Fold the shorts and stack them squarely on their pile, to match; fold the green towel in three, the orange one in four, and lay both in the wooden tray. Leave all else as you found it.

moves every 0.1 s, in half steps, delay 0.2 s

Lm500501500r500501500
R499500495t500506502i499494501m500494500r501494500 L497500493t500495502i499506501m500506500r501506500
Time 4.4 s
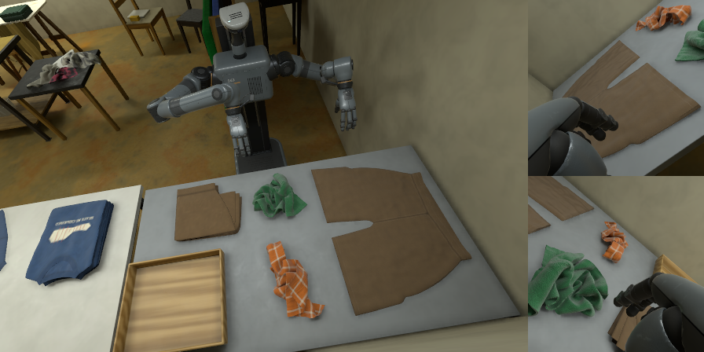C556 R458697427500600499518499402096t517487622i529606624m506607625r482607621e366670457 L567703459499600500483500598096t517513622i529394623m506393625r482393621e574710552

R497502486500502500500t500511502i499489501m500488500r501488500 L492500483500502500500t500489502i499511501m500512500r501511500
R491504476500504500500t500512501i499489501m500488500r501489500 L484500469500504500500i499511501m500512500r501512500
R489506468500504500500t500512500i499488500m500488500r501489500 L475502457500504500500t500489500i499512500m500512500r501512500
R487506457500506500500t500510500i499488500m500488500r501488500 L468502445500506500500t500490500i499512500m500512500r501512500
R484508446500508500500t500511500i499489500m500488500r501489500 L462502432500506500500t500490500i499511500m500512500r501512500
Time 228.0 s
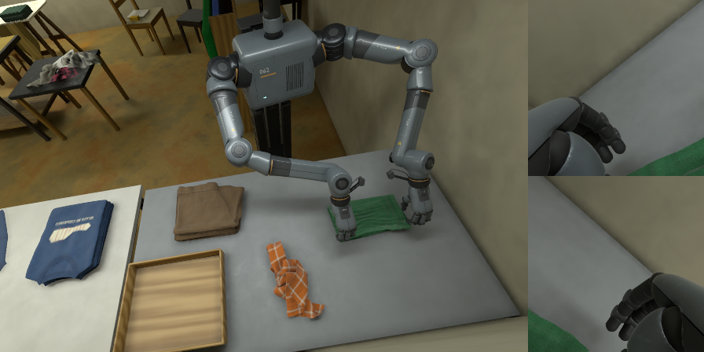C556 R554722336499600503521504402028t517526622i526570625m506571625r485572621e462660382 L612723348500600503481497598034t517478623i526428625m506428624r485429621e617626447

R460470497t500499501 L467470501
R457472497e449486488 L462470500499502502500
R452474499500498500500 L461470499
R448474496 L459472498
R445476497 L456474499
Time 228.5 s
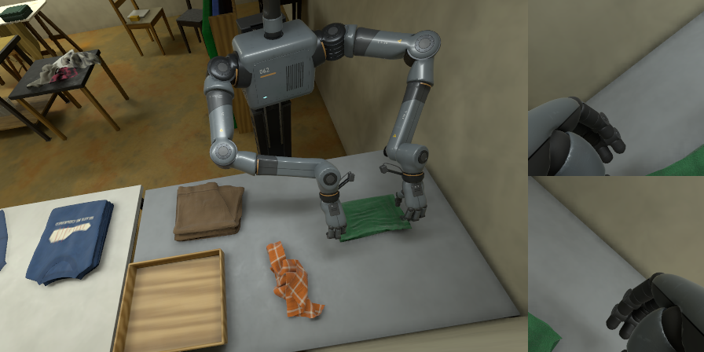C556 R543713335499600503522503402034t517521624i526572625m506572624r485572621e451658379 L603714348499600502482498598034t517479623i526428625m506428624r485428621e618621448

R439478496500500500500 L452476499
R436478494500498500500 L449476499498500499500
R431480493e433480506 L446478500e495490490
R429480494500498500500e431478509 L444480499
R424482494e428478515 L440482498
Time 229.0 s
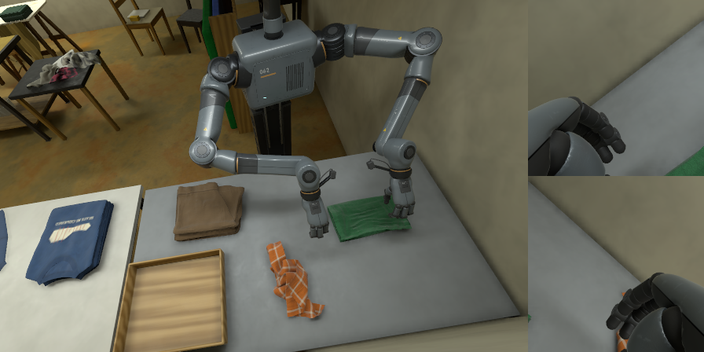C556 R529708334499600502523502403034t517521624i526572625m506572624r485572621e434655378 L592708348499600502482498598034t517479623i526428625m506428624r485428621e617618448

R418484492e427476519 L437484499
R414486492500500500500e424470524 L434484497
R412486491 L431486498
R407488490500498500500 L428488498498502499500
R405492491 L427490497
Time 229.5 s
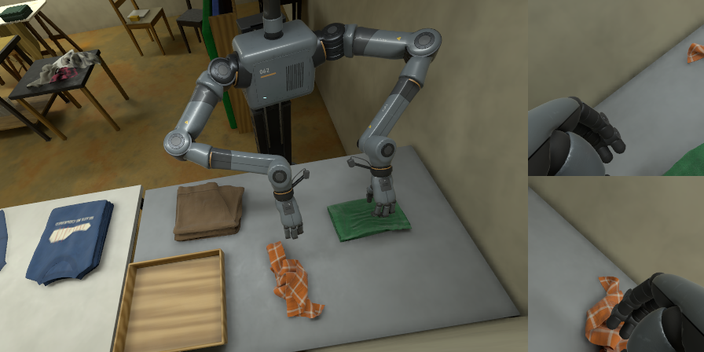C556 R508703332500600501524501403034t517521624i526572625m506572624r485572621e414648383 L576703348500600501482499598034t517479623i526428625m506428624r485428621e615617443

R400492491500498500500 L424492498e477502465
R399494490 L422492497499500502500e474500463
R407496490 L429494497
R420498493500500500500 L440498498
R440498494 L456500499
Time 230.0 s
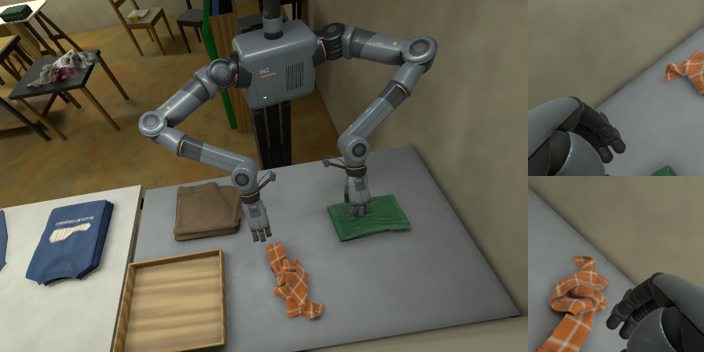C556 R478700329500600501526501403034t517521624i526572625m506572624r485572621e395637395 L553700347500600500482500598034t517479623i526428625m506428624r485428621e609618434

R460498497 L471500498
R480500497500500500500 L484500500
R494500499
hold
hold
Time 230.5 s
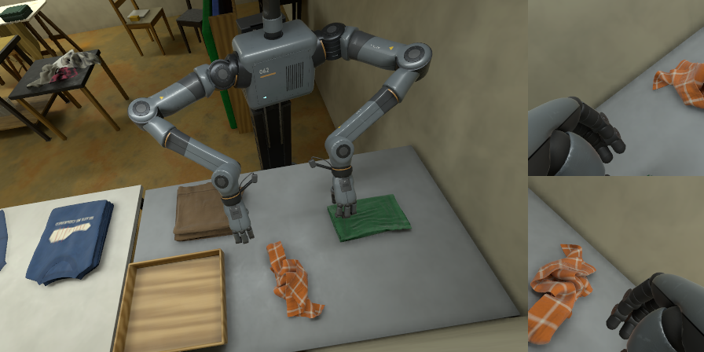C556 R467700327500600501526501403034t517521624i526572625m506572624r485572621e388629402 L544700347500600500482500598034t517479623i526428625m506428624r485428621e605619429

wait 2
B501500496
B505500487
B510500473
R497502498 L498502496 B515499459
R495504497 B520499447
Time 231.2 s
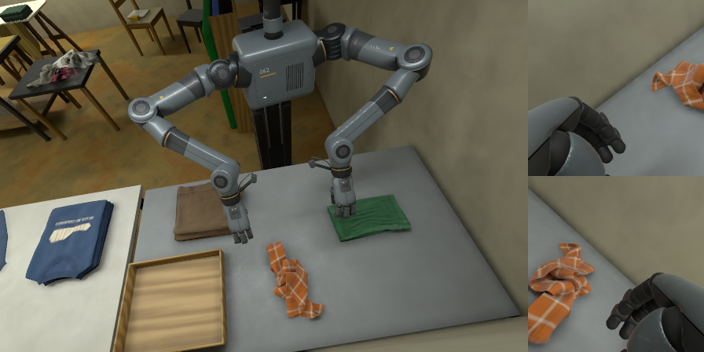C556 R465700327500600501525501403034t517521624i526572625m506572624r485572621e387629402 L543700346500600500483500599034t517479623i526428625m506428624r485428621e604619427

L494500494 B523499439
B526498433
R497500501 L497500501500502500500 B528498427
B529498426
B528498427
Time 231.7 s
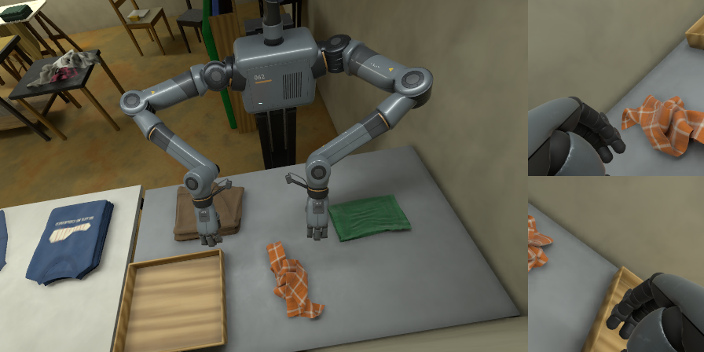C556 R436700325500600501505501400034t517521624i526572625m506572624r485572621e376629415 L516700327500600500504500600034t517479623i526428625m506428624r485428621e593620394

B527498429
B525498435
L501498503 B522499444
R503498502 B518499455
B513499466
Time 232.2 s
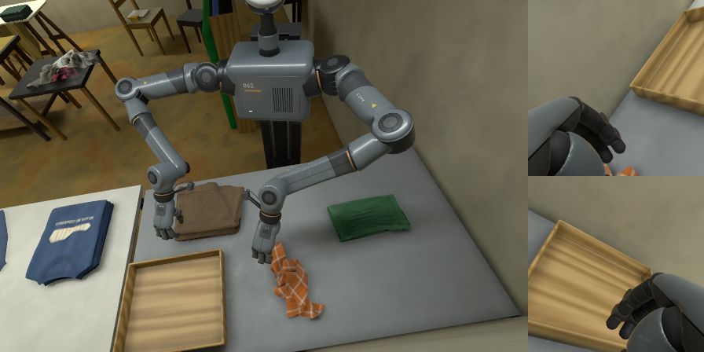C556 R398700331500600501477501403034t517521624i526572625m506572624r485572621e365629435 L476700312500600500532500595034t517479623i526428625m506428624r485428621e568620355

R504496500 L506498501 B508499478
B504499491
R504498500
L504498500500498500500
L503500499
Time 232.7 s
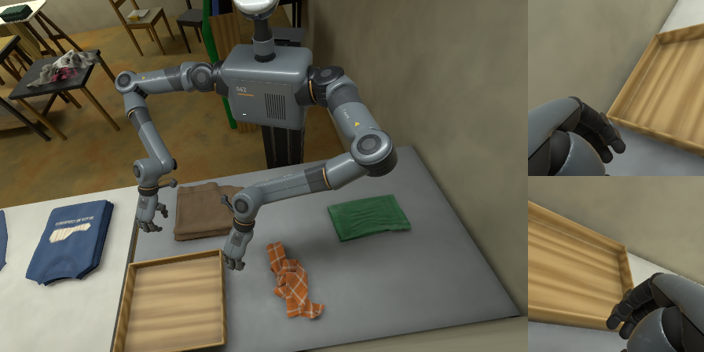C556 R384700337501600501466501406034t517521624i526572625m506572624r485572621e362629443 L459700308500600500542500591034t517479623i526428625m506428624r485428621e555619341

hold
hold
hold
hold
hold
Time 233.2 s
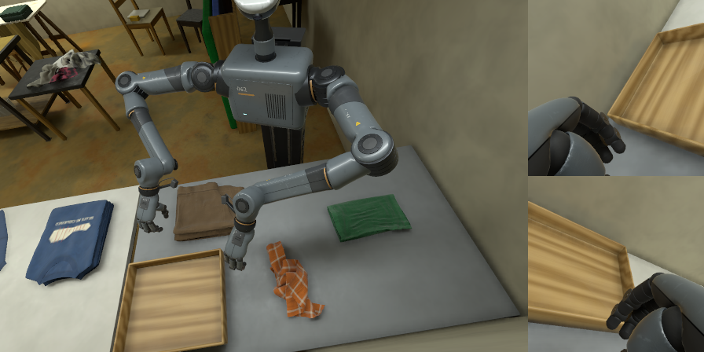C556 R384700336500600501467501406034t517521624i526572625m506572624r485572621e362629443 L459700308500600500541500591034t517479623i526428625m506428624r485428621e556620342

L515500495500496500500 B500500500
L529500487500490500500
L546500479500486500500
L559500473500482500500
L574502468500476500500e537492513
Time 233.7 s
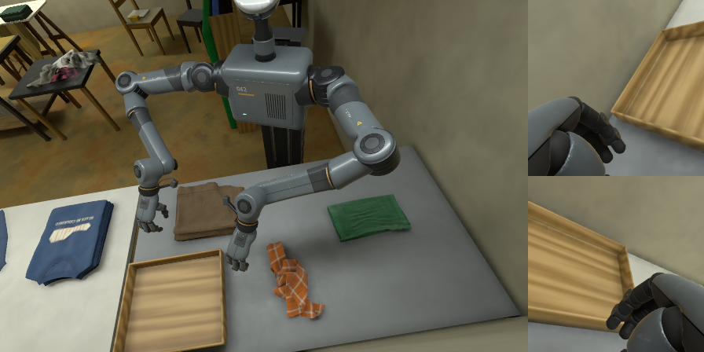C556 R384700337500600501467501406034t517521624i526572625m506572624r485572621e362629443 L462700307500600500538500593034t517479623i526428625m506428624r485428621e558620342

L583504464500472500500
L585506461500470500500
L582508461500468500500
L579508464500468500500e525496513
L575510466500470500500
